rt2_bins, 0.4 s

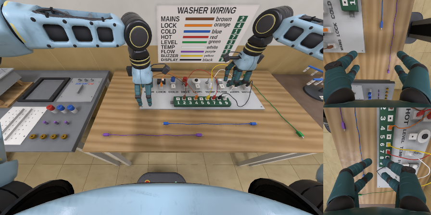R 509 -323 230, 0 0 -100, 100 -1 0, 20, tips 19 -18 131, 19 18 131, -19 18 131, -19 -18 131. L 435 61 232, 0 0 -100, -100 0 0, 85, tips 19 51 131, 19 -51 131, -19 -51 131, -19 51 131. Base. Camera 127 -2 560, 58 0 -81, -1 -100 0

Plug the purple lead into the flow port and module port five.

0 120 133 128 125 128 128 209 128 128 128 128 128 128 128 128 128 128 128 128 125 137 129 132 128 128 74 128 124 128 128 132 128 128 132 128 128 124 128 128 128 128
